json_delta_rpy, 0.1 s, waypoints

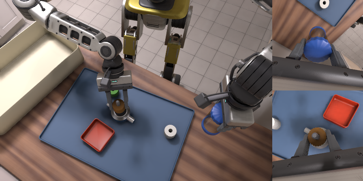R 508 -14 906, 54 19 -82, 34 -94 0, 42. L 522 291 1052, 0 0 -100, -98 -17 0, 59. Base. Camera 749 144 1590, -41 -15 -90, -26 96 -4

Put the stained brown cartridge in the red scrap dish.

{"right": {"position": {"x": 0.0, "y": 0.0, "z": 30.0}, "rotation": {"roll": -0.1, "pitch": 0.0, "yaw": 0.0}, "grip": 0.34}, "left": {"position": {"x": -0.2, "y": 0.5, "z": 0.2}, "rotation": {"roll": 0.3, "pitch": 0.2, "yaw": -0.4}, "grip": 0.45}, "base": {"forward": -0.5, "left": 0.0, "turn_left": 0.0}}
